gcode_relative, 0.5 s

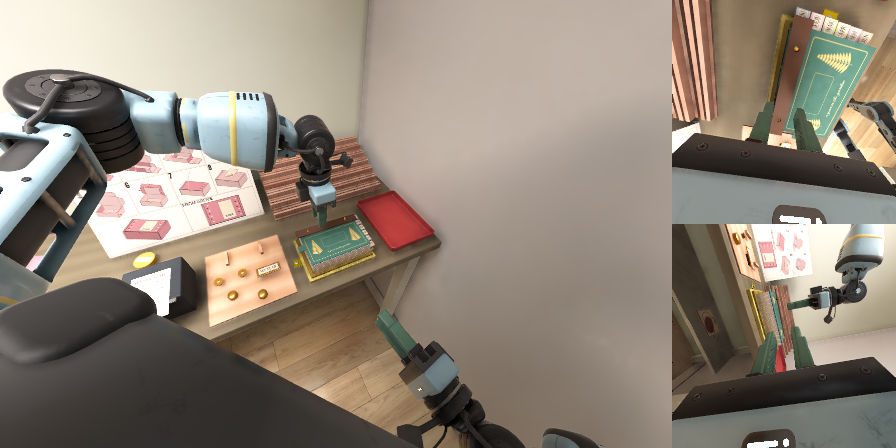R 373 3 90, 56 83 -1, -1 1 100, 22. L 562 221 105, 1 0 -100, -69 -72 -1, 29. Base. Head 22 47. Camera 201 29 514, 63 25 -73, 37 -93 0

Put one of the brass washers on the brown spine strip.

T2 G91 G1 X-90.6 Y72.0 Z3.1 A-0.1 B-0.2 C0.0 S29.4
